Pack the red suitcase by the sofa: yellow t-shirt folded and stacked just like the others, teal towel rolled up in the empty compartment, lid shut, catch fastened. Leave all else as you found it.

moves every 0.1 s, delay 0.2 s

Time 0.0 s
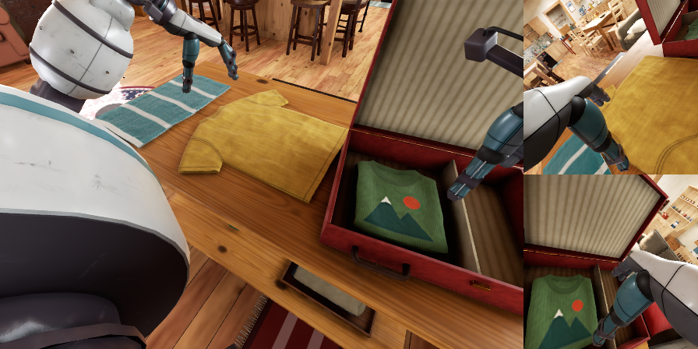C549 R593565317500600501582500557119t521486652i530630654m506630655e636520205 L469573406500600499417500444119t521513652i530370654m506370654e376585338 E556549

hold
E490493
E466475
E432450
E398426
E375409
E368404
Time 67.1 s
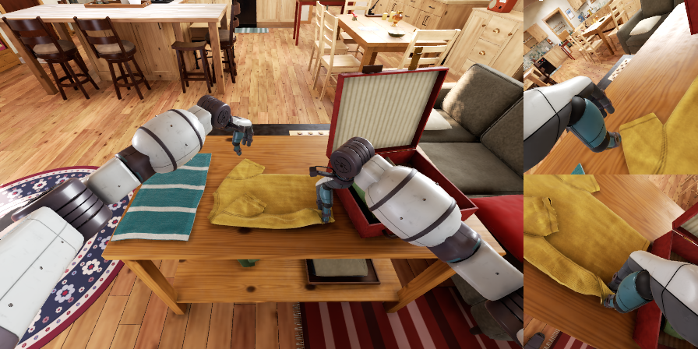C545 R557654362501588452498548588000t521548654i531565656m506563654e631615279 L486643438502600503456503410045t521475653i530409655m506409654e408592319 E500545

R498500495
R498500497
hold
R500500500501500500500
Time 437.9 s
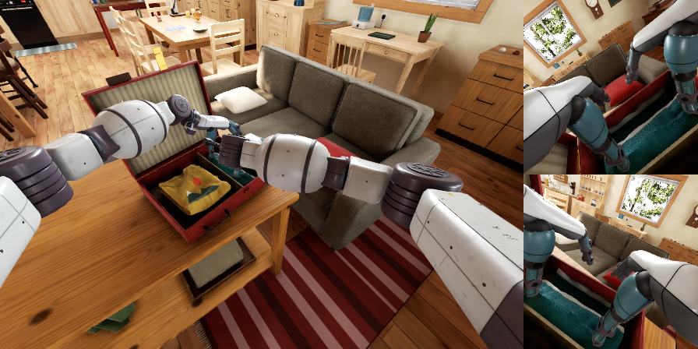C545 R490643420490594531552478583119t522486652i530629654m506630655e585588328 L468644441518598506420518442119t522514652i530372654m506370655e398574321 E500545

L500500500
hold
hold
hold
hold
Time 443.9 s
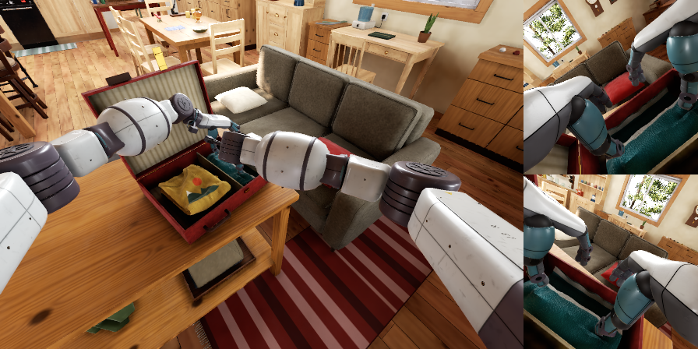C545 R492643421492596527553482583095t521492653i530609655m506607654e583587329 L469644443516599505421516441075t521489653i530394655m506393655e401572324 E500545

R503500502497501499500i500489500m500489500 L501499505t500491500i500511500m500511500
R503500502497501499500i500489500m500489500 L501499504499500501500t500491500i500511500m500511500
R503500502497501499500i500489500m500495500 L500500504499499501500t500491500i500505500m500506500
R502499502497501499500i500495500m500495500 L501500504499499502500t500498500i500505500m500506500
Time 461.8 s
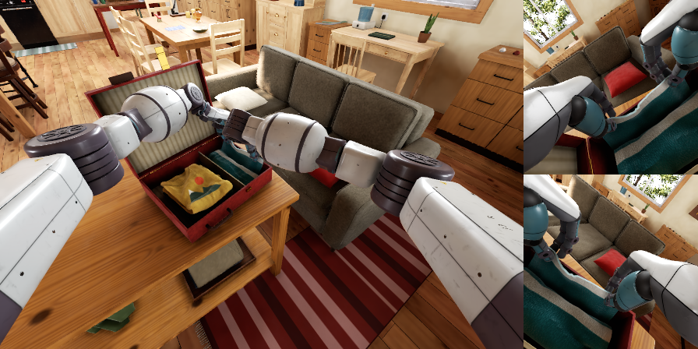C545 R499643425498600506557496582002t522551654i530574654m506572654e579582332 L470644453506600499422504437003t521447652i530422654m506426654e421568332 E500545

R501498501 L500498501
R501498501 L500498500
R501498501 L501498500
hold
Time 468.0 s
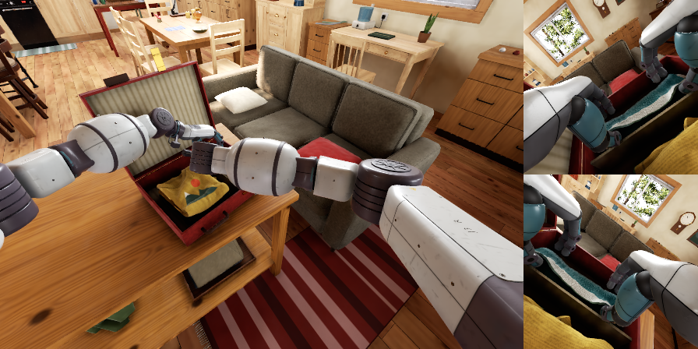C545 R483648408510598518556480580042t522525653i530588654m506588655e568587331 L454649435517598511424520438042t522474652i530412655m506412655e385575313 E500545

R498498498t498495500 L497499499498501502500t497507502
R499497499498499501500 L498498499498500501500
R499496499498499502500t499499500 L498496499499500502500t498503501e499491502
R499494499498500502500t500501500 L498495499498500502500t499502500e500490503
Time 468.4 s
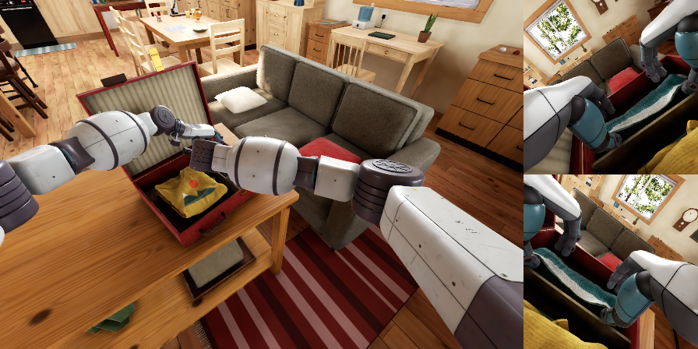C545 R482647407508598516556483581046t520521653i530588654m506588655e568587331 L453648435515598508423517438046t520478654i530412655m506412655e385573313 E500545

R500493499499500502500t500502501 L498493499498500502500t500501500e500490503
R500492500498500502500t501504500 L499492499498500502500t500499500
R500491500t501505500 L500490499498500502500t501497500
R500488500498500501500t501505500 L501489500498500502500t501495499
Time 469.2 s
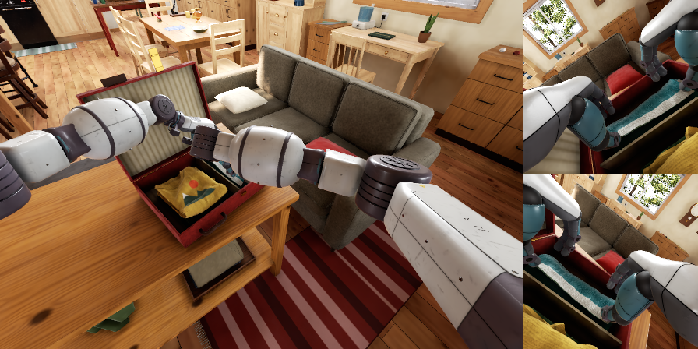C545 R483639407503599511557490582040t521527653i530588654m506588655e571584332 L453640434510599504423510437041t521473653i530412655m506412655e385566316 E500545

R502479502 L502478503498500502500
R502481502 L502481502
R502484502 L502484501e500489502
R502487501 L501488501e499491501
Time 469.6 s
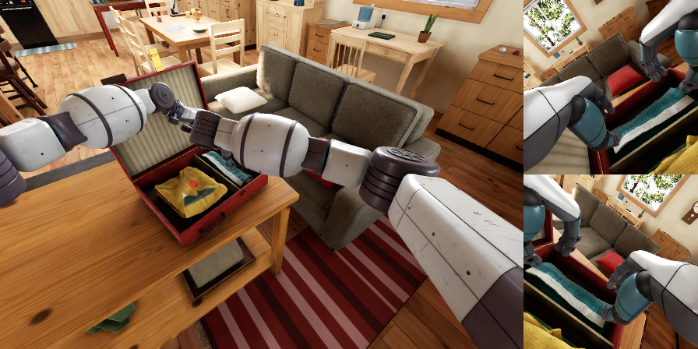C545 R483631408501600509557492582040t521527653i530588654m506588655e573580333 L454632435508600502423507437041t521473653i530412655m506412655e385561317 E500545

R500491501 L500491501
L500496501
hold
hold
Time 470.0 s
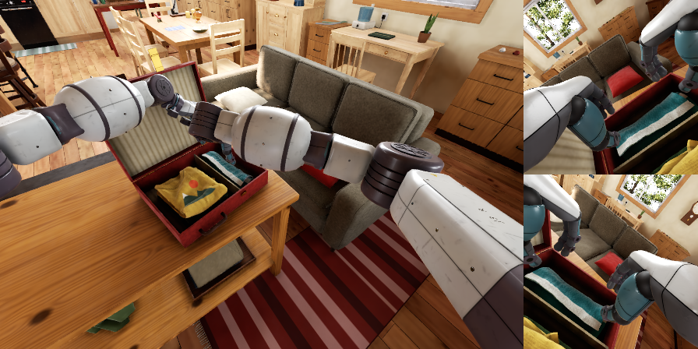C545 R483627408501600509557492582040t521527653i530588654m506588655e573579334 L454628435508600502423507437041t521473653i530412655m506412655e385559318 E500545

hold
R504494498500498500500t500499500i500502500m500502500 L501495496500498500500t501501500i500499500m500499500
R507487495500496500500t500495500i500505500m500505500 L501489492500496500500
R513478492500493500500t500492500i500508500m500509500 L501480486501494501500
R516473488500491500500t500489500i500510500m500510500e531486499 L502475482501492501500
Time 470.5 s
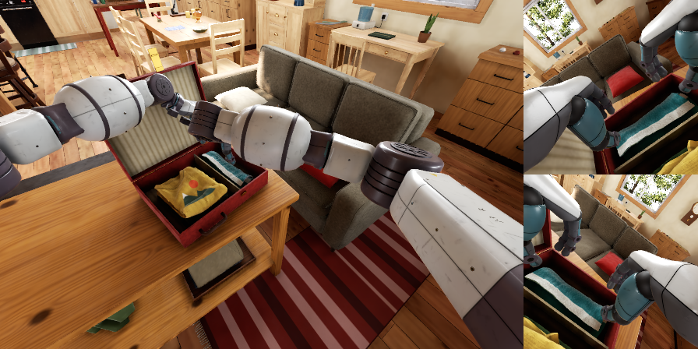C545 R484626408501600509556492583041t521527653i530589654m506589655e576577333 L454627434508600502424507436041t521473653i530411655m506411655e383557316 E500545

R523470486501489500500t500489500i500511500m500511500e540484496 L504469478502489501500e476470485
R527471483501487501500t500488500i500511500m500511500e546485493 L507467477501488501500
R532477481501487501500t500488500i500511500m500511500e550489488 L510465477500487500500
R535484479501488500500t500488500i500511500m500511500e552493484 L513467478498487499500
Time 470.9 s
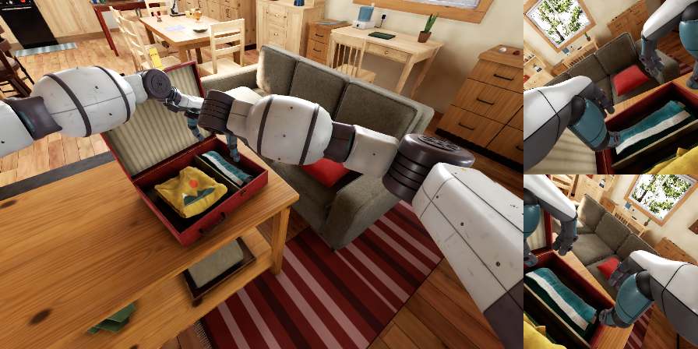C545 R491615403500599510544491589065t521515654i530601654m506601655e590572332 L455617428506600505432507427043t522474653i530411655m506411655e374546310 E500545

R538490477501489500500t500489500i500511500m500511500e552496480 L515468480496487497500
R539492477501491501500t500489500i500511500m500511500e552496477 L515470481495488496500
R540495477501492501500t500489500i500509501m500511500e551496474 L514475480495489496500
R540495478502492501500t501489499i500511500m500511500e550495471 L514474481496489496500
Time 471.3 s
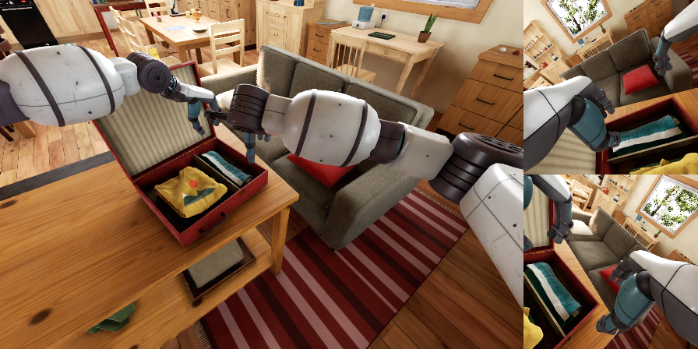C545 R503609396498599512531489595090t521502654i530613655m506613655e606570327 L459605420507600504445507417043t522474653i530411655m506411655e370539307 E500545

R540495478502492500500t501491498i500509499m500510500e549495468 L514476481496489496500
R540497478502492500500e549494466 L514476482496489495500
R541496479502491500500e548492463 L513476482495489495500
R541499479502491501500e548493459 L512477482495489495500
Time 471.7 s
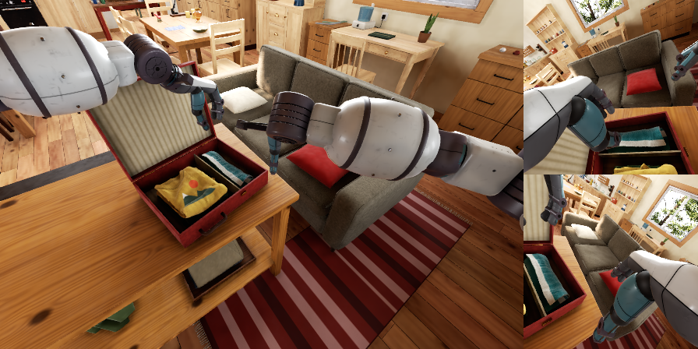C545 R521607386495599515518486597119t522488652i530628654m505629655e631568313 L466594411513599499461504408043t522474653i530411655m506411655e368532305 E500545

R540498481502491501500e545491457 L512475484496489495500
R538500482502492501500e541490456 L511475485496488494500
R536499485502492501500 L511476487497488493500
R533499486502492502500 L511478488498488492500
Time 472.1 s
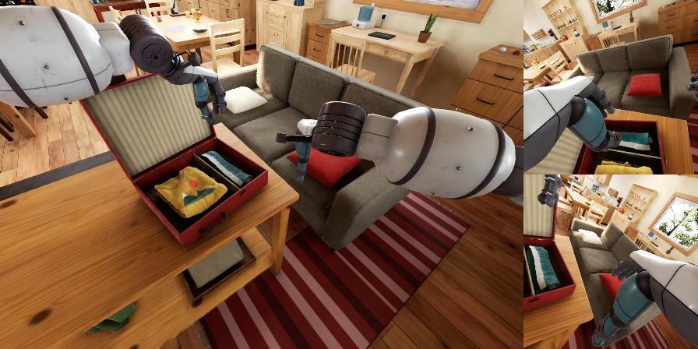C545 R537606378493598518506482598119t522486652i530630654m506630655e649564296 L471584404520598496476501403043t522474653i530411655m506411655e366527303 E500545

R532501488501492502500 L512480490499488492500
R531500489501492502500 L513478493499488492500
R531500490502492502500 L514479494499488492500
R530500489502492502500 L515480495499488491500
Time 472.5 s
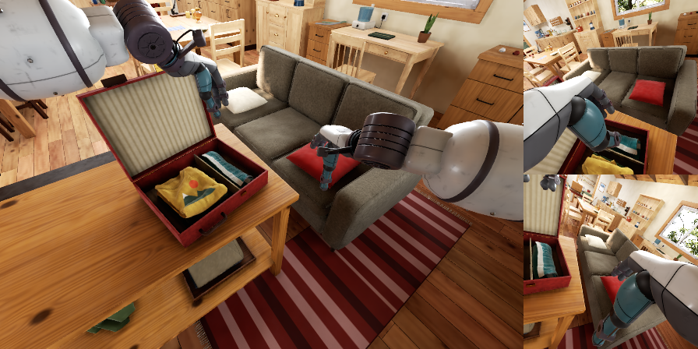C545 R548606374489597520497480598119t522486652i530630654m506630655e659562283 L476576400530595498491501400043t522474653i530411655m506411655e366526302 E500545

R528500490502492502500 L516481496499488491500e504493503
R527499492502492502500 L515482498499488492500
R523501495502493502500 L514484499499489493500
R520500497502495502500 L511486500499491494500
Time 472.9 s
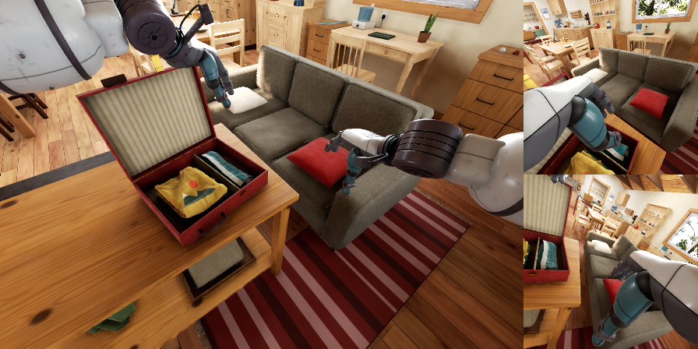C545 R561606369484596521485477596119t522486652i530630654m506630655e670555263 L483566398542590504510499401043t522474653i530411655m506411655e367523303 E500545

R513501498501496501500 L508490500499494495500
R509500498500497501500 L506494501499496497500
hold
L501499500500499500500
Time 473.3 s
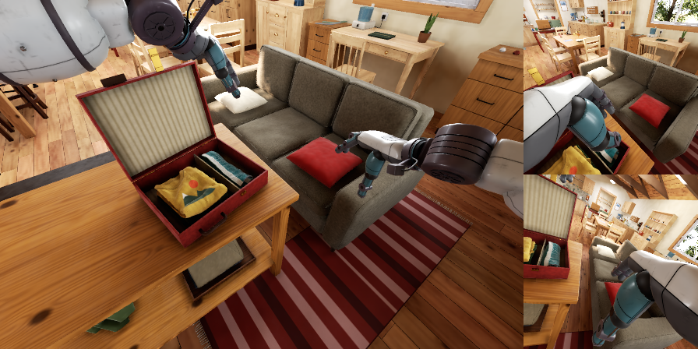C545 R568606368481596522478474594119t522486652i530630654m506630655e672552256 L487561398549587508521497402043t522474653i530411655m506411655e369522304 E500545

R500500501 L499500500
hold
hold
hold
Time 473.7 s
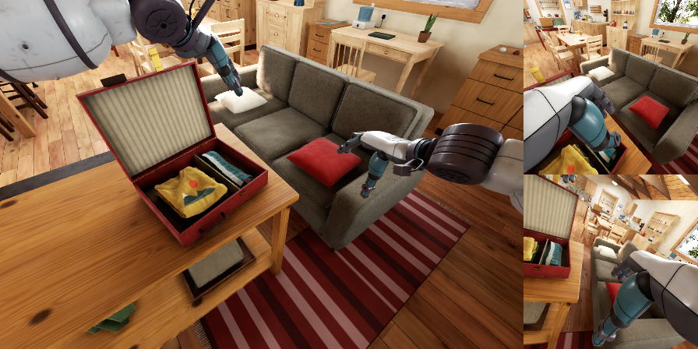C545 R569606368480596521478474594119t522486652i530630654m506630655e673552255 L488561399549587508523497403043t522474653i530411655m506411655e369522305 E500545

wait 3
B500500501
B499497506
B498492514
B497485525
B497479535
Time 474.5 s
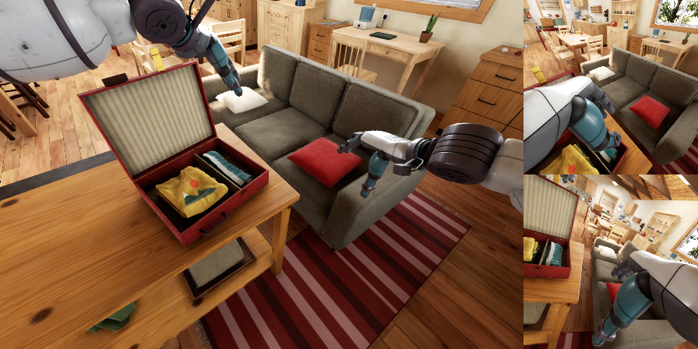C545 R569606367481596521478474594119t522486652i530630654m506630655e673552255 L488561398549587508523496403043t522474653i530411655m506411655e370522304 E500545

B496473545
L502500500 B495469552
B495466558
B495463563
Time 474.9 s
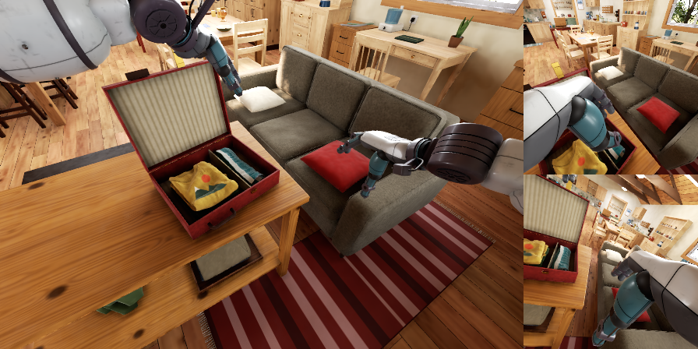C545 R569606368480596521478474594119t522486652i530630654m506630655e673552255 L488561399549587508523497403043t522474653i530411655m506411655e369522305 E500545

B495461566
B494460567
B494461566
B495462565
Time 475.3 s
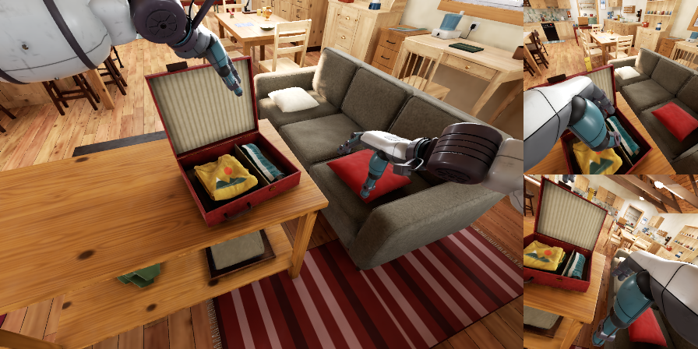C545 R569606368480596521478474594119t522486652i530630654m506630655e673552255 L488561399549587509523497403043t522474653i530411655m506411655e369522305 E500545

B495464561
B496468555
B496472548
B496477540
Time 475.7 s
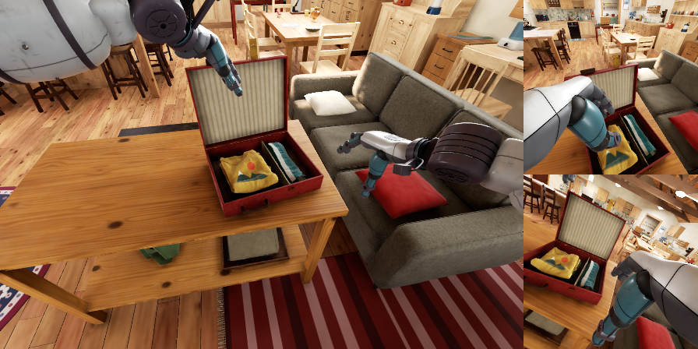C545 R569606368480596521478474594119t522486652i530630654m506630655e673552255 L488561399549587509523497403043t522474653i530411655m506411655e369522305 E500545

B497482531
B498488520
B499494510
hold
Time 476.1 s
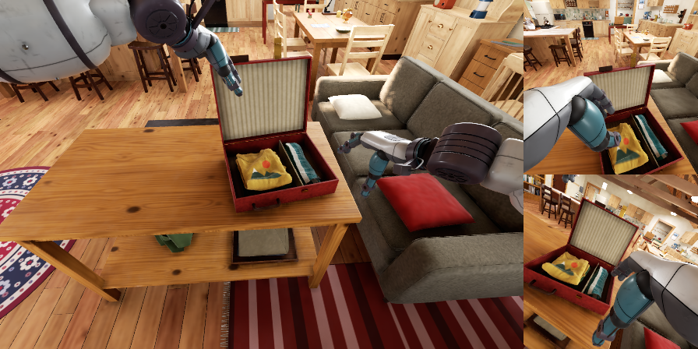C545 R569606368480596521478474594119t522486652i530630654m506630655e672552255 L488561399549587509523497403043t522474653i530411655m506411655e369522305 E500545

hold
hold
hold
hold
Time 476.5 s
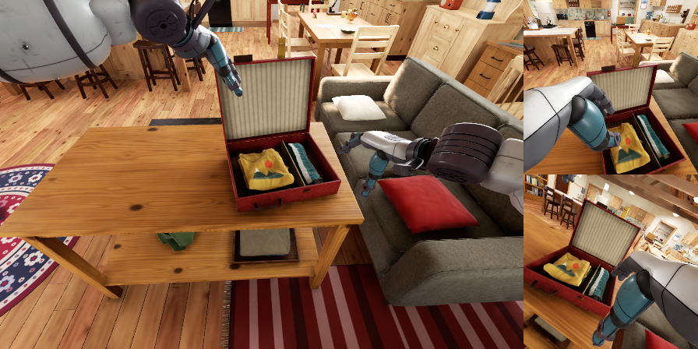C545 R569606367480596521478474594119t522486652i530630654m506630655e673552255 L488561398549587508523497403043t522474653i530411655m506411655e369522305 E500545

hold
hold
hold
hold
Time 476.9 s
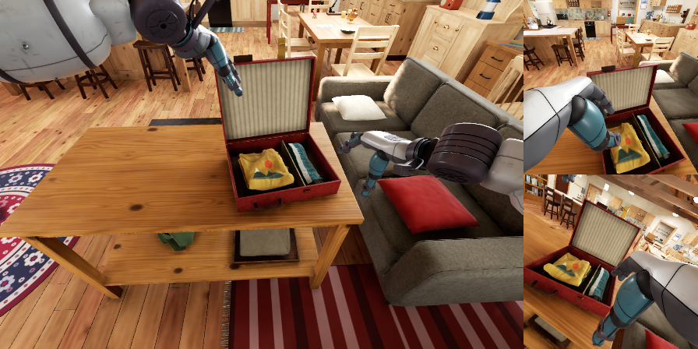C545 R569606368480596521478474594119t522486652i530630654m506630655e673552255 L488561398549587508523497403043t522474653i530411655m506411655e369522305 E500545

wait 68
L501498506500500501500
L502495513500500502500
L504491522500500503500
L506490528501500504500
L507489534501500505500e524488518
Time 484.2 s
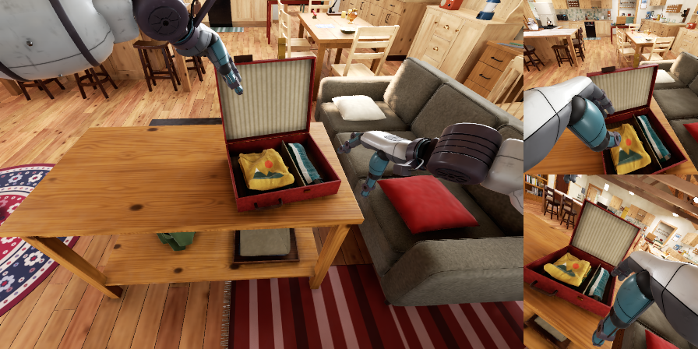C545 R569606368480596521478474594119t522486652i530630654m506630655e673552255 L488559402548588508523497403043t522474653i530411655m506411655e372521307 E500545

L506489537501500506500
L505489539501499506500
L504491540501499506500
L503493541502499506500e529493518
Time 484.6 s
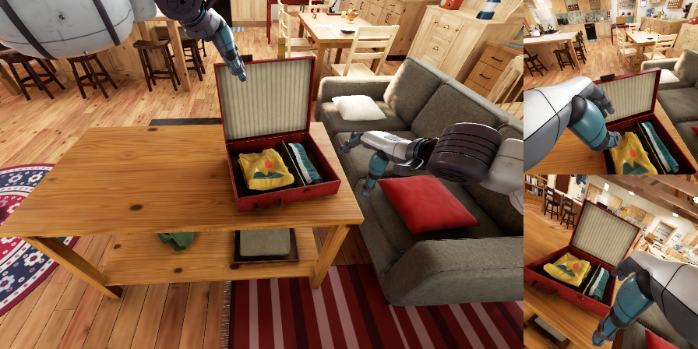C545 R569606368481596521478474594119t522486652i530630654m506630655e673552255 L490556413542590509523499403043t522474653i530411655m506411655e379518313 E500545

L502495541502500506500e530491517
L500497541501500505500
L499498541500500504500
L498502542499499503500
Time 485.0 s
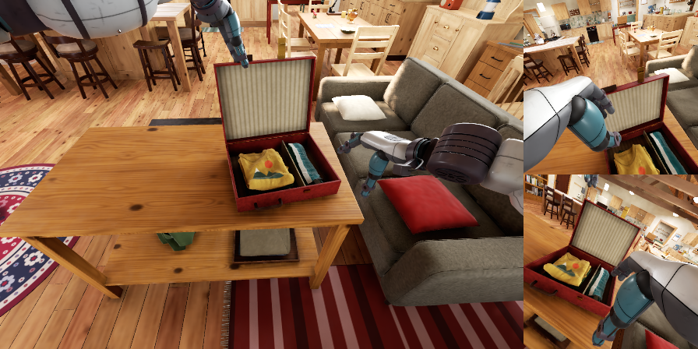C545 R569606368481596521478474594119t522486652i530630654m506630655e673552255 L491553430535593510523501403043t522474653i530411655m506411655e391515320 E500545

L498503542498499503500e535502517
L497504542498499503500e538501517
L497505542498500503500e540504516
L497505542499500503500e544507517
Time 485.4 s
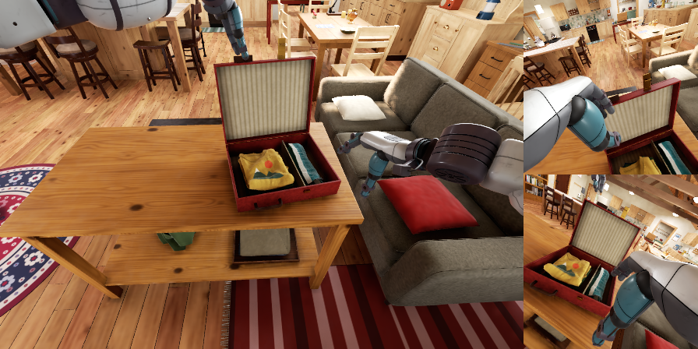C545 R569606368481596521478474594119t522486652i530630654m506630655e673552255 L490553446530595507523500403043t522474653i530411655m506411655e405516328 E500545

L497508541499499503500e548508516
L497508537499499502500e548506513
L497507531499499502500
L497507522
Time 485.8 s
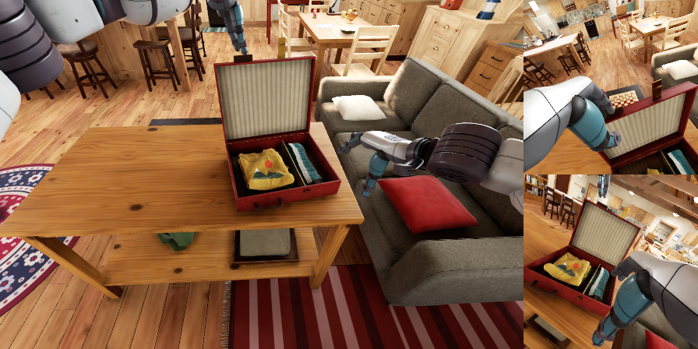C545 R569605367481596521478474594119t522486652i530630654m506630655e673552255 L488556464526596503523497403043t522474653i530411655m506411655e427518336 E500545

L498506515500500502500
L498503508
hold
hold
